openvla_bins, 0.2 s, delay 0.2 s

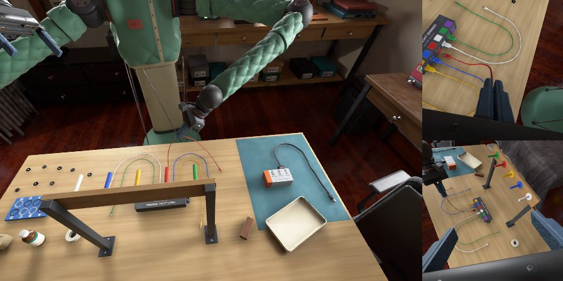R -471 -242 538, 63 76 16, -24 38 -89, 110. L -130 -25 831, -62 66 43, -30 -70 64, 2. Camera 1533, -1 -67 -74

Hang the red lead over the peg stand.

128 128 128 128 128 128 255 132 117 94 127 128 130 11
